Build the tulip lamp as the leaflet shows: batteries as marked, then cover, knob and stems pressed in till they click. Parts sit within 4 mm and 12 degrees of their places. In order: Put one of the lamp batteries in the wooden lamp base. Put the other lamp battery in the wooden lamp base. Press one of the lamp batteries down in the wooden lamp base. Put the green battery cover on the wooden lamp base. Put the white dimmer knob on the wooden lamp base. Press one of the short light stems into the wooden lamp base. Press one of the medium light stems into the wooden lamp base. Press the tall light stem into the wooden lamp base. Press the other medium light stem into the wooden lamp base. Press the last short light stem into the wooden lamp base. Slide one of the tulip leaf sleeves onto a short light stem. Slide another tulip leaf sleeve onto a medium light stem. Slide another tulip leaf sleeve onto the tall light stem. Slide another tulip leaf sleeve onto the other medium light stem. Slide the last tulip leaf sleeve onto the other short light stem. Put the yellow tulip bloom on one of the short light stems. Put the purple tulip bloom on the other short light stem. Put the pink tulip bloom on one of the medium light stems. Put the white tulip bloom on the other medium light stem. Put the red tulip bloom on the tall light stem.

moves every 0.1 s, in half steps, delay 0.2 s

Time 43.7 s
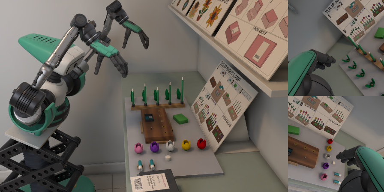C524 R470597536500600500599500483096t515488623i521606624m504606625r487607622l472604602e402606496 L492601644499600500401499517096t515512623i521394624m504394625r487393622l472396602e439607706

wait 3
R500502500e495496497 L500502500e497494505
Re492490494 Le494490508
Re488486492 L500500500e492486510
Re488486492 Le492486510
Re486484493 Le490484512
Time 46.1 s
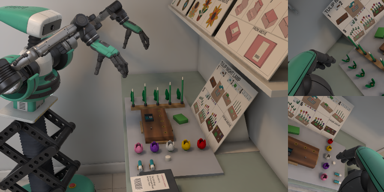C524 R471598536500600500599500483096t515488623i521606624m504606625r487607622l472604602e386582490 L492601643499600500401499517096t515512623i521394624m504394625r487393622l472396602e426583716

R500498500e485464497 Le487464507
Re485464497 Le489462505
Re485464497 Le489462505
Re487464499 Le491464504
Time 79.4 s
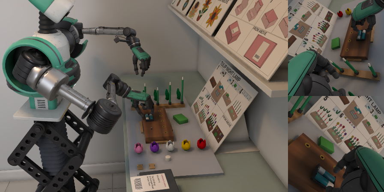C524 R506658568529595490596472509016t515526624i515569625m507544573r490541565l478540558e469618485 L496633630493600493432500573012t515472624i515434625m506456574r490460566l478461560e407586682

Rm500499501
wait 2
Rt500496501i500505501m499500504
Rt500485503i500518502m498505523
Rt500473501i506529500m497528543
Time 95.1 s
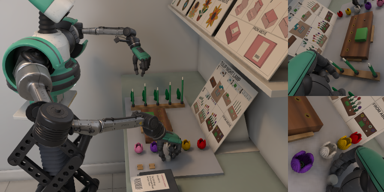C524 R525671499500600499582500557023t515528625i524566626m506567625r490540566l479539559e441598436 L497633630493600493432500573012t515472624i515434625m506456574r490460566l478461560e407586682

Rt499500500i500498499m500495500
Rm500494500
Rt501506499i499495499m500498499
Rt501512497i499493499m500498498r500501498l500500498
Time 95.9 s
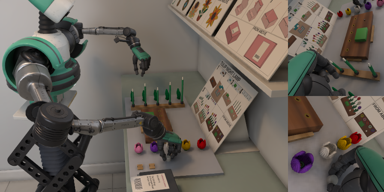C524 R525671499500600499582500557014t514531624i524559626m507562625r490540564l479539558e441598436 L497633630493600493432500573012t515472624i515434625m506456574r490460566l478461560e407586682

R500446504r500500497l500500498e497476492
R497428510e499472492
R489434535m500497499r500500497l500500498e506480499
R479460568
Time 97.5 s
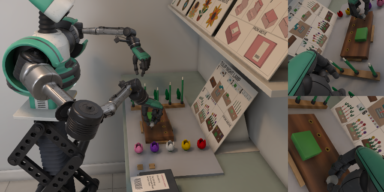C524 R510658545500600499582500557013t514532624i524558626m506562625r490543556l478542551e459604452 L497633630493600493432500573012t515472624i515434625m506456574r490460566l478461560e407585682

hold
R500506500506500503500
R500512500512500503500
R500516498512500503500
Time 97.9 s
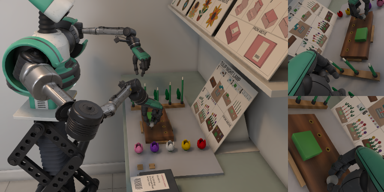C524 R510658545500600500582500557013t514532624i524558626m506562625r490543556l478542551e459605452 L497633630493600493432500573012t515472624i515434625m506456574r490460566l478461560e407585682

R500516498
R500514500
R498514502
hold
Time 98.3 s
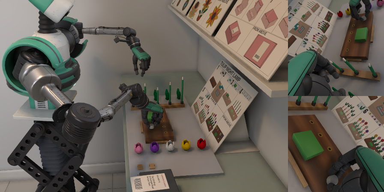C524 R510661545499600506582498557013t514532624i524558626m506562625r490543556l478542551e457606451 L497633630493600493432500573012t515472624i515434625m506456574r490460566l478461560e407585682

R500504500
hold
Rt504512496i498492497
hold
Rt504519494i497488496m500492497r500500501
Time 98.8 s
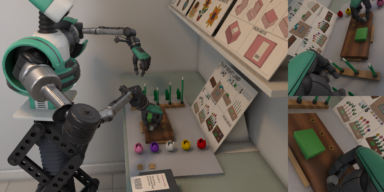C524 R510663545499600506582498557013t514532624i524558626m506562625r490543556l478542551e457607451 L497633630493600493432500573012t515472624i515434625m506456574r490460566l478461560e407585682

Rt505529488i497483493m500487494
R500502500t505532486i497482492m500486493
R500510500t505532486i496481492r500500499
R500518500t505532486m498485493
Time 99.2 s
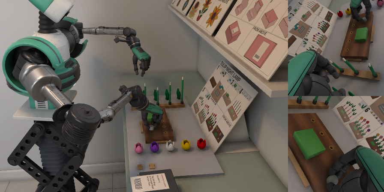C524 R510663546499600506582498557012t516532624i524558626m506561625r490543557l478542551e457607451 L497633630493600493432500573012t515472624i515434625m506456574r490460566l478461560e407585682

R500524498t505533485i495482492
R500528498m499486494
R500524496
R500516496t503533485i497485494m500486494
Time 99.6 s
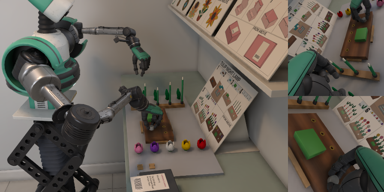C524 R510664546499600506582497557011t516533624i524557625m505560624r490543556l478542551e456608451 L496633630493600493432500573012t515472624i515434625m506456574r490460566l478461560e407585682

R500508496
R500500496
R500492496
R502490496
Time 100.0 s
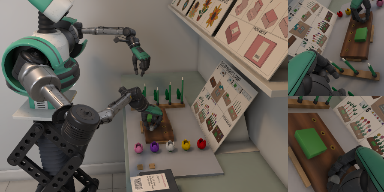C524 R510664546499600506582497557009t517533624i524555625m505560624r490543556l478542551e456608451 L496633630493600493432500573012t515472624i515434625m506456574r490460566l478461560e407585682

R502492498
Ri496484493m501484492
hold
hold
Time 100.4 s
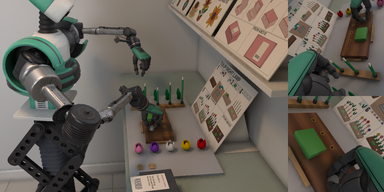C524 R510663546498600506582498557009t517534624i525556625m504560625r490543556l478542551e456607451 L497633630493600493432500573012t515472624i515434625m506456574r490460566l478461560e407585682

hold
Rt501525490i496488495m499488494
Rt500509497i498496498m500496498
Rt500499500i500501500m500501500
Rt500499500i500501500
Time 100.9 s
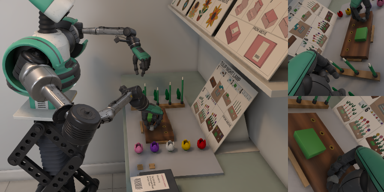C524 R510663545499600506582498557010t517533624i525556625m506561625r490543556l478542551e456607451 L497633630493600493432500573012t515472624i515434625m506456574r490460566l478461560e407585682

Rt500499500i500501500m500501500
Rt500499500i500502500m500502500
Rt500496500i500507500m500505500r500499501l500499501
Rt499489500i500513500m500510500r500500503l500499504
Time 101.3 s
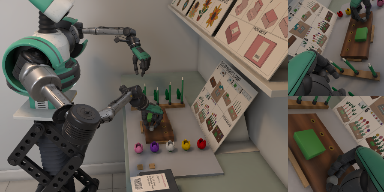C524 R510663546499600506582498557016t517530625i525558625m506563626r490543556l478542551e457607451 L497633630493600493432500573012t515472624i515434625m506456574r490460566l478461560e407585682

Rt499486500i499517500m500514500r500499504l500499503
Rt499490500i499513500r500498507l501499506
Rt499495500i499507500m500505500l501499504
Rr500499505l501499504
